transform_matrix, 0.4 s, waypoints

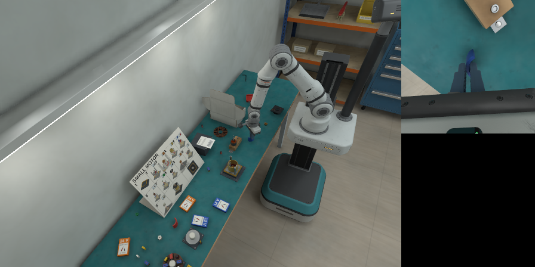R 198 -332 45, 0 0 -100, -64 -77 0, 7. Base. Camera 1222 -23 1273, -55 -39 -74, -47 88 -11
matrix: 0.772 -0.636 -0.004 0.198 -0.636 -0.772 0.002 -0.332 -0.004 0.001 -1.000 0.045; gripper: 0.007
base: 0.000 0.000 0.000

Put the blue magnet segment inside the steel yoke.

matrix: 0.742 -0.671 -0.004 0.212 -0.671 -0.742 0.001 -0.334 -0.004 0.002 -1.000 0.110; gripper: 0.000
